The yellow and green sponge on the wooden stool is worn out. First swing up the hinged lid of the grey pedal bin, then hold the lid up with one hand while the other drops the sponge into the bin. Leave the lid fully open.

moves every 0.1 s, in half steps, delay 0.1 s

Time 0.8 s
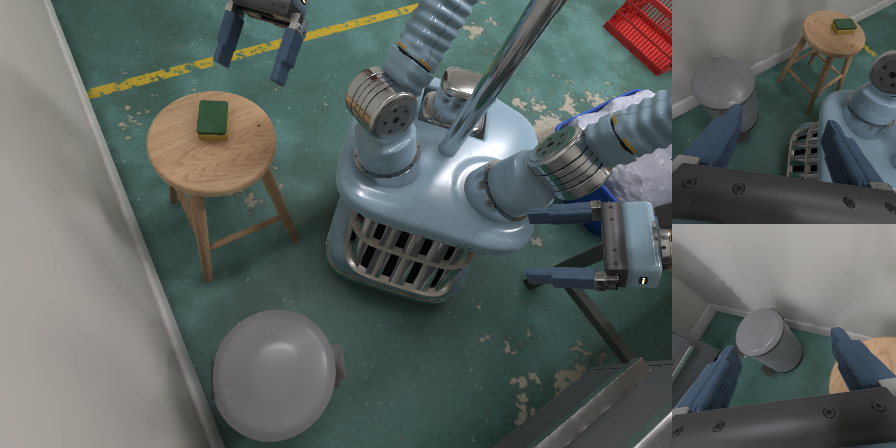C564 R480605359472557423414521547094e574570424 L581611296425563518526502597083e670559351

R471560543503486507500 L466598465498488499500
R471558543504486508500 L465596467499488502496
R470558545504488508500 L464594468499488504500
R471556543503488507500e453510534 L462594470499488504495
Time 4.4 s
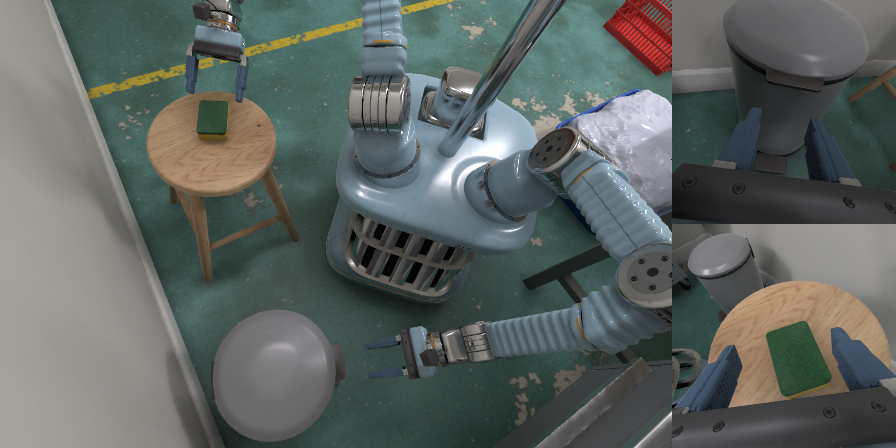C564 R454661396491557418401500511094e530590454 L544705265414550487485500599047e626601281

R490556479 L447518500
R493548478500500500497 L453518498
R497534483 L465510495
R498522489 L473498497
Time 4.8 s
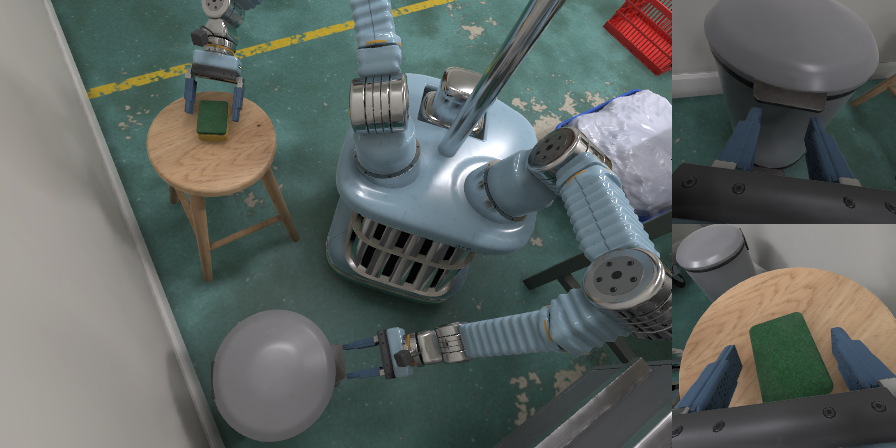C564 R451672391492557418401500510091e523596457 L533709265415550487485500599047e618607281

R501508496502500501497 L487478498499500502500
L496462499498500503500
R502496501500500500497 L496436499498500506500
L491418499499500509500
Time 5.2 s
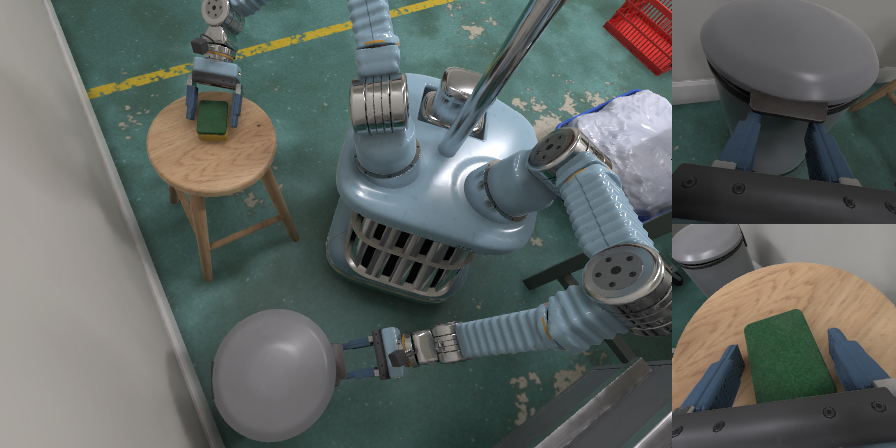C564 R451675390492557419401500510085e521598457 L530704265414549487485500599047e617605282

R502496501500500500497 L482398498498500513500
L473386497498500518500
R502496501500500500497 L460384495497502522500
L447386493496502524500
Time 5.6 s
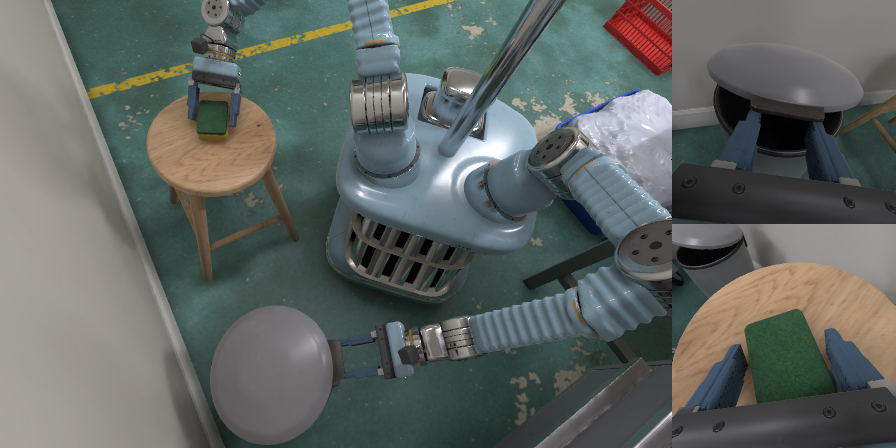C564 R451674390492557418401500510079e521598457 L526684264409540486485500599047e622595286

R500498500500500500497 L435392490495500525500
L425400490495500525500
R502496501500500500497 L419408489497500527500
R502496501 L411412489497500527500
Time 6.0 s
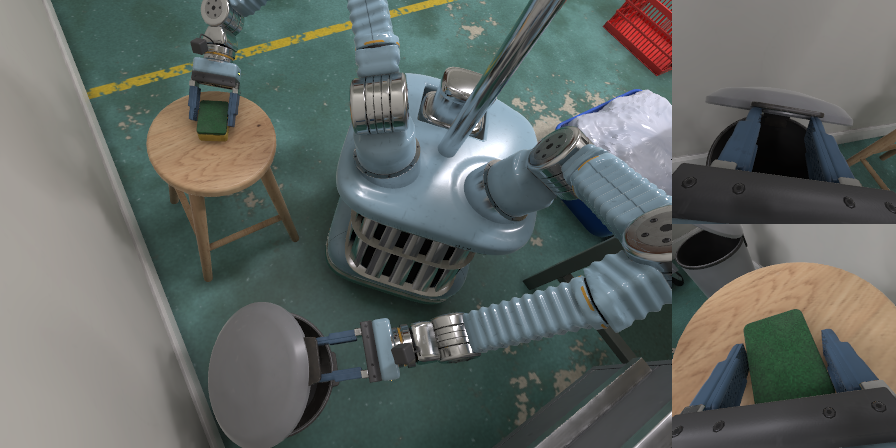C564 R451675390492557419401500510073e521598457 L512662262404523486485500599047e621591289

R502496501500500500497 L408418486497500527500
L406424485496500524500
R500496500499500502497 L408432486495498521500
L407442488498498518500
